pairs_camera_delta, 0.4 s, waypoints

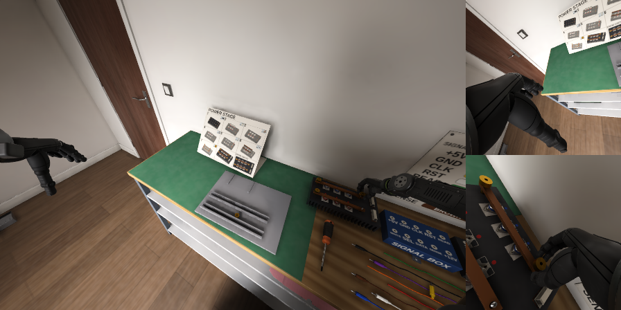R 580 174 692, 0 77 64, 12 -64 76, 25, tips 12 21 104, 20 58 105, 6 58 106, -9 34 55, -19 34 48. L -377 41 353, 0 76 65, 13 64 -75, 81, tips 13 10 103, 18 -89 104, 3 -90 105, -11 -90 102, -24 -88 86. Base. Camera 665, 0 -76 -65

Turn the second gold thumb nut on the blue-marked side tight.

R: position x=-1 y=-1 z=+1 rotation rx=+0.9 ry=-22.6 rz=-19.1 grip=+1 thumb thumb_x=+0 thumb_y=+0 thumb_z=+0 index index_x=+0 index_y=+0 index_z=+0 middle middle_x=+0 middle_y=+0 middle_z=+0 ring ring_x=+0 ring_y=+0 ring_z=+1 little little_x=+0 little_y=+0 little_z=+1 | L: position x=+0 y=+0 z=+0 | base forward=+0 left=+0 turn_left=+0.0
